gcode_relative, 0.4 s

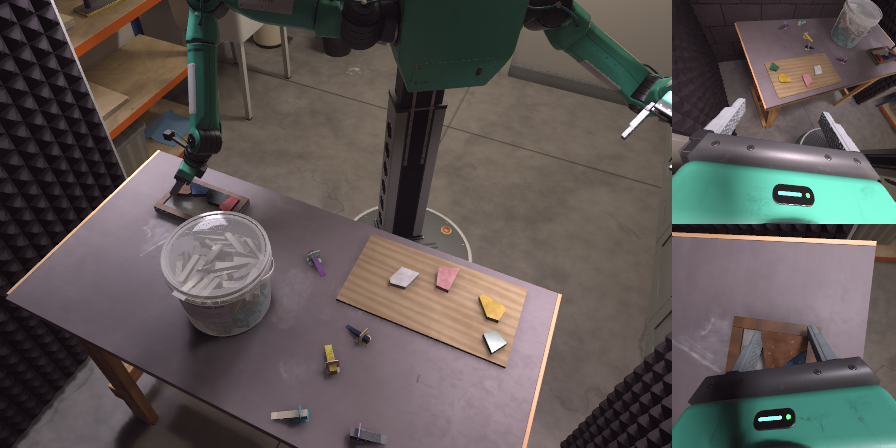R 159 -800 55, -16 -53 -83, -96 30 0, 67. L 556 316 386, 34 -70 -63, -88 -47 5, 110. Base. Camera 1322 -503 1149, -65 10 -76, 15 99 0

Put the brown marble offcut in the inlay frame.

T1 G91 G1 X-1.0 Y0.5 Z-8.6 A0.0 B0.0 C0.0 S63.5
